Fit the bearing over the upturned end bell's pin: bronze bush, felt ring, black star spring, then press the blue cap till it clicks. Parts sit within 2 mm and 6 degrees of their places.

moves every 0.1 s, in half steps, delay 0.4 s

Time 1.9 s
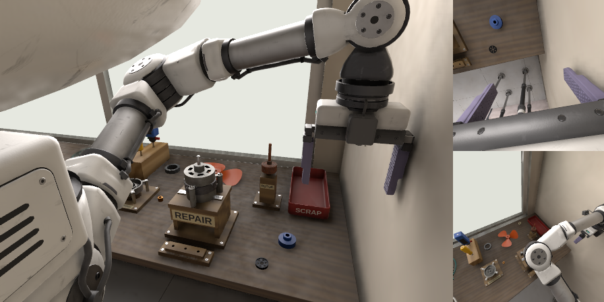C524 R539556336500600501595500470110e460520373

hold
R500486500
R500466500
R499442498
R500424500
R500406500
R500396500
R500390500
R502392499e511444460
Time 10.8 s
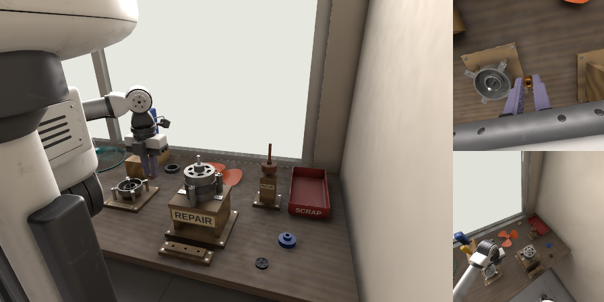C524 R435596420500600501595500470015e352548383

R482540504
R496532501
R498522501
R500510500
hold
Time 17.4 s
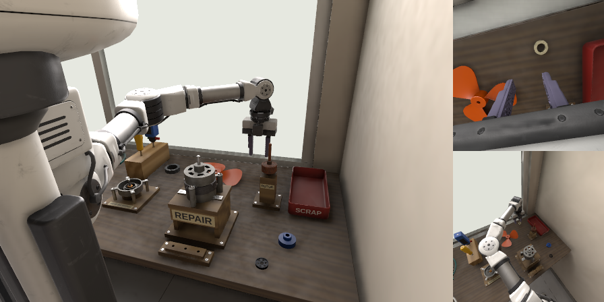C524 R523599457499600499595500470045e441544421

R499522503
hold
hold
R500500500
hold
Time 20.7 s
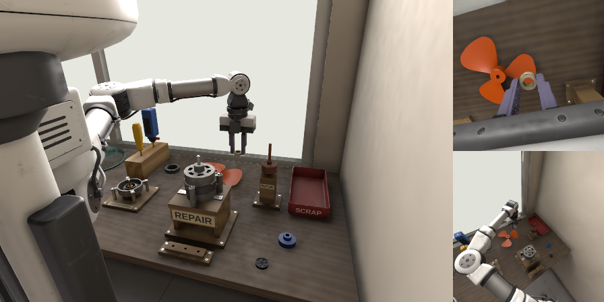C524 R499591448500600501595500470027e414538420

R398480470
R398482470
R399484472497500499500
R397486473
R396490476
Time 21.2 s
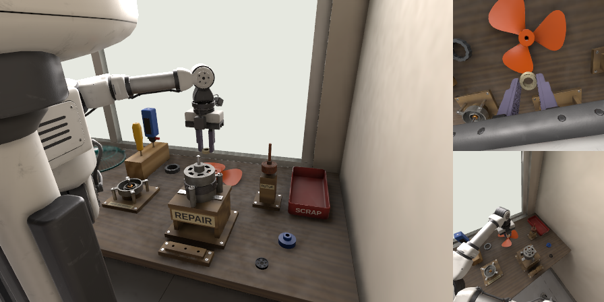C524 R473584439500600501595501470027e388535411

R396496476
R398502475
R399512472
R403524473
R419538476
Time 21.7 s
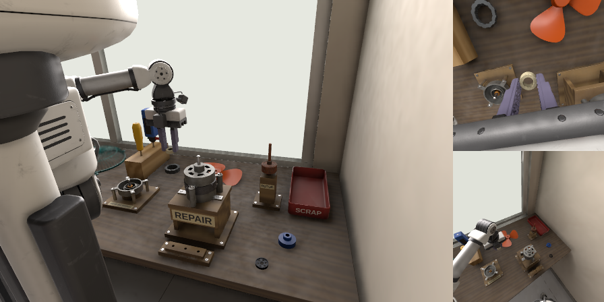C524 R448580432500600500595500470027e365536395

R442548480
R469548490
R486544496
R496532499
R499522498
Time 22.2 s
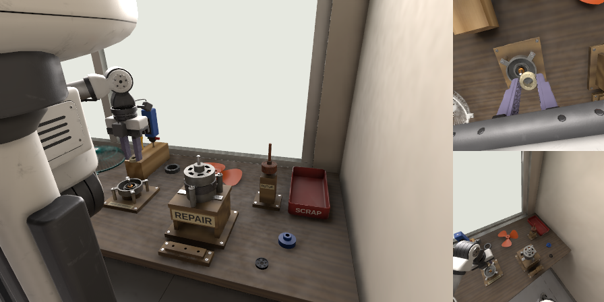C524 R420585424500600500595500470027e348543374

hold
hold
hold
R501502502
R500508500
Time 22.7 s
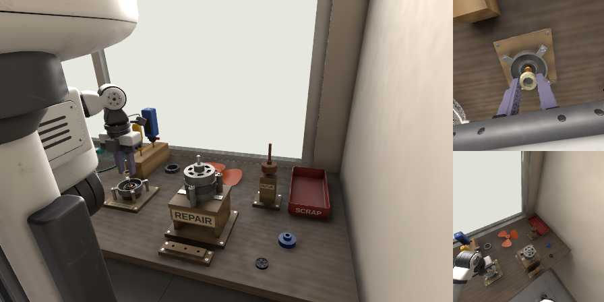C524 R416595423500600500595500470027e345549369

R500512500
R498512501
R498510501
R500510500
R500512500
R500512500
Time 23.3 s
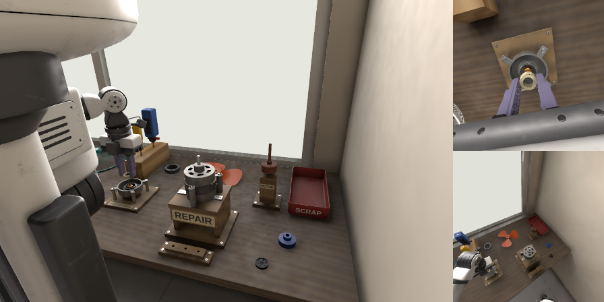C524 R416597423500600500595500470027e345550369

R500512500
R500512500
R500512500
R500510500
R500510500
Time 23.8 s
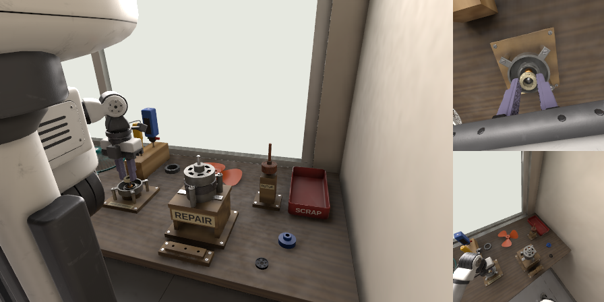C524 R415600423500600500595500470027e344552369

R500512500
R500512500
R500510500
R500508500
hold
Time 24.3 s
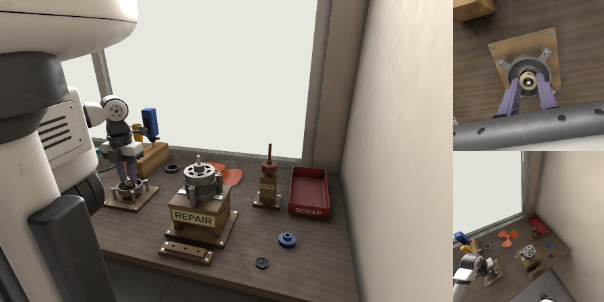C524 R416603423500600500595500470027e344553369

hold
hold
R500500500500500500509
hold
hold
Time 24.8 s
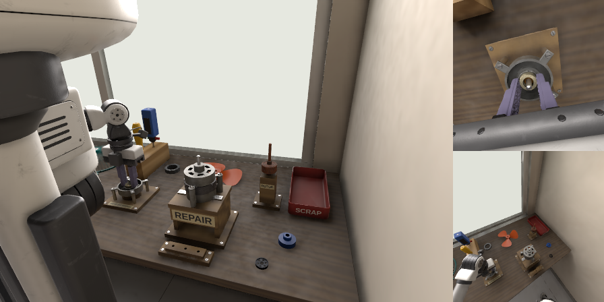C524 R416605423500600500595500470027e344554369

hold
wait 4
R500480500
R501456497
R507436491
R519426481500500500509
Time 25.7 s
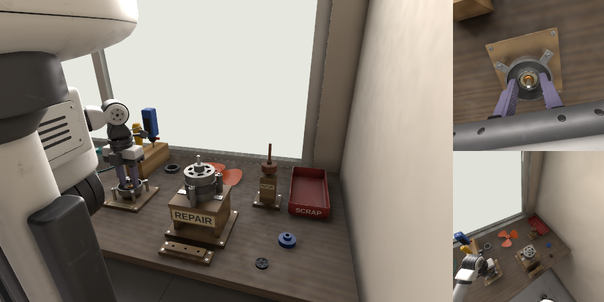C524 R416605423500600500595500470036e344554369

R535426462
R549432442
R558442431
R560450424e515454514
R563458420e521450518
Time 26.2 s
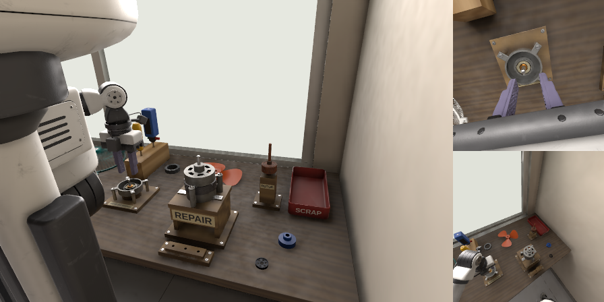C524 R418591420500600500595500470036e345548370

R565460420e523450522
R567464419e531448527
R567466419497500499500e539444531
R571472419e546438534
R574476421e561450553
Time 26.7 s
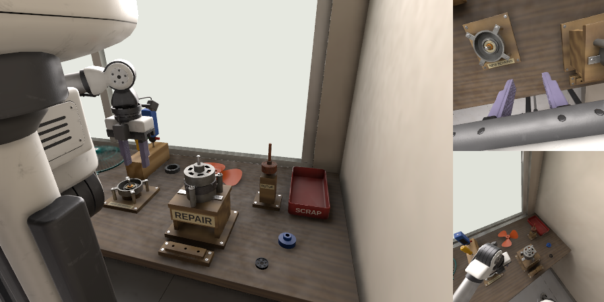C524 R434577401499600501595501470045e349535373

R579486423e581480586
R585496427e607500609
R590508436e630508615
R592520444e646516607
R593534452e649516585
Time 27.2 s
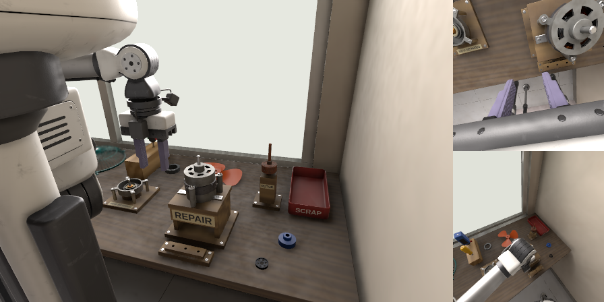C524 R452569380499600501595501470045e361520383

R592544459e648520564
R592552465500500500500e640518548
R590558472e635534539
R585564476e621534525
R581570477e608524510
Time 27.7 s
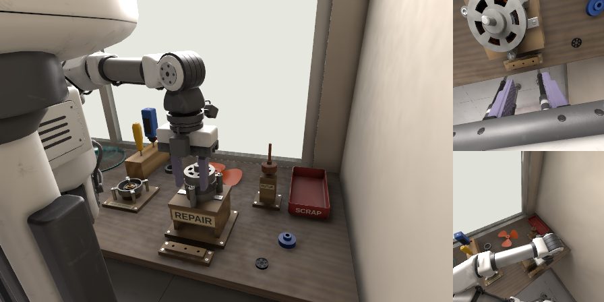C524 R476574365500600500595501470045e395521410

R578578481
R571582485
R558578490
R542572492
R524562496
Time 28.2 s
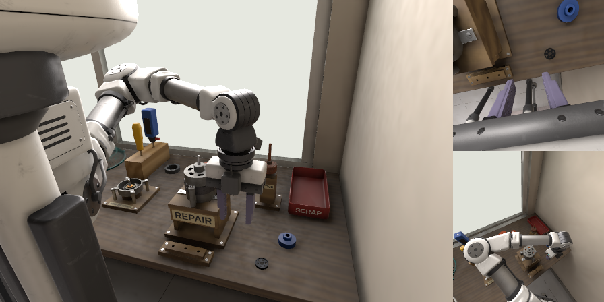C524 R496588358499600500595501470045e430527418

R511548500
R503534501502500499500
R501522502
R500510500
hold
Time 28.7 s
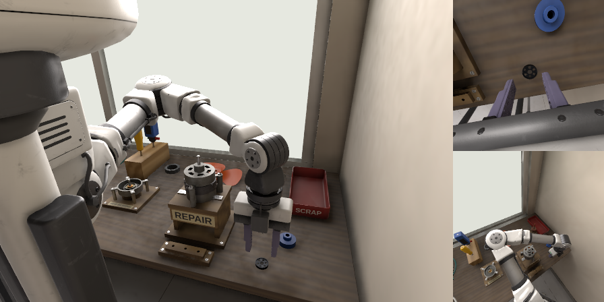C524 R510609355499600500595500470045e447535418

hold
R500500500
R500502500
R500512500
R501520497
R501516497
R500510500500500500480
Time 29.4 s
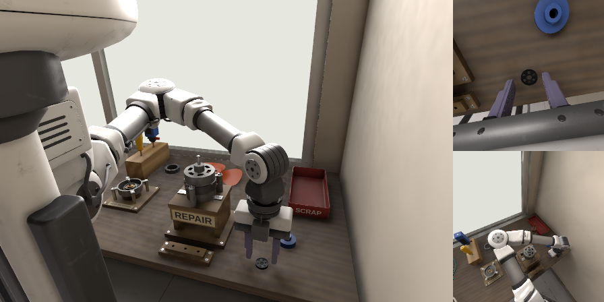C524 R510613355500600500595500470045e449537418

hold
R500504500
hold
hold
hold
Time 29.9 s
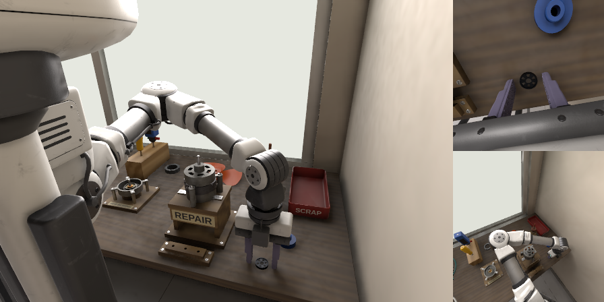C524 R510616355500600500595500470045e450539418

hold
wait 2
R500478500
R498456501
R489436504
R477424506
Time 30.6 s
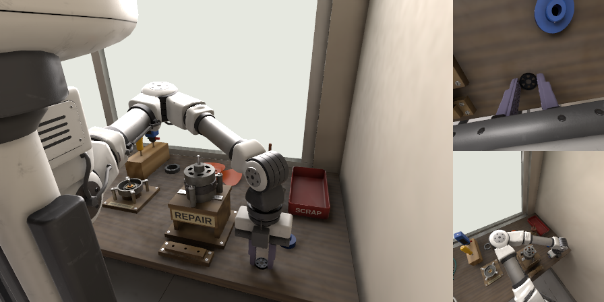C524 R510617355500600500595500470029e450539418

R464412511
R452408515498500501500
R445410519
R440412523
R433418526
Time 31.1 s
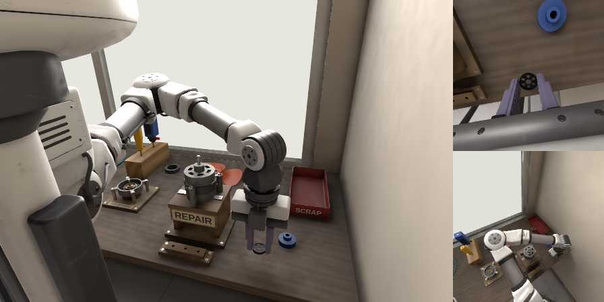C524 R509606355500600501595500470029e445533418

R429424532
R424432538498500501500
R420442543
R416456551
R415468560e377520463
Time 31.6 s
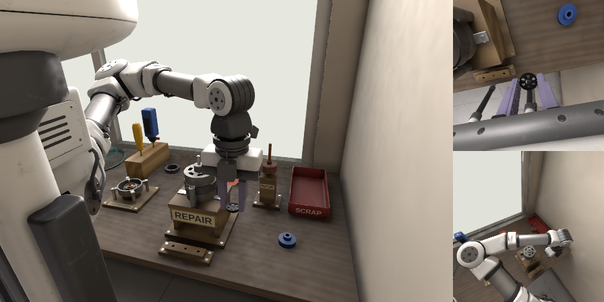C524 R493581361500600500595500470029e423525417

R415482566500500500500e365508442
R414494569e364498423
R417506572e372492410
R420516573e391498409
R421520575e410504413
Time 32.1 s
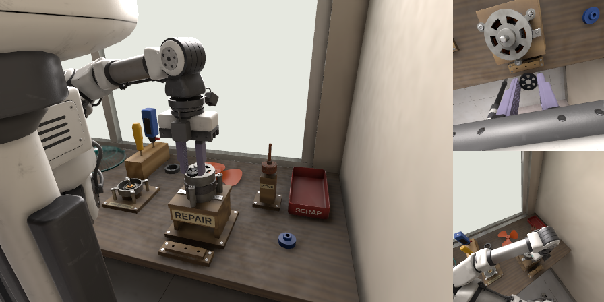C524 R471567373500600500595500470029e393530412

R423524576e424504417
R423528576e440508426
R422530574e451520439
R424532574e460508442
R424536574e468514452
